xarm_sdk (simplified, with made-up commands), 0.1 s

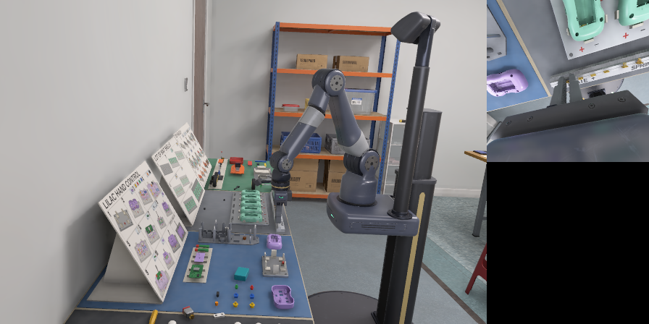R 398 159 29, -1 -1 -100, 0 -100 1, 9. Base. Camera 542 1524 582, 0 -97 -24, -100 -1 4
arm.set_servo_cartesian([398.2, 158.7, 28.6, 179.7, 0.4, -0.1])
arm.set_gripper_position(68)
base.move(0.0, 0.0, 0.0)

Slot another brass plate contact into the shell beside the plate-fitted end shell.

arm.set_servo_cartesian([398.7, 158.4, 34.0, 179.7, 0.4, -0.1])
arm.set_gripper_position(60)
base.move(0.0, 0.2, 0.0)
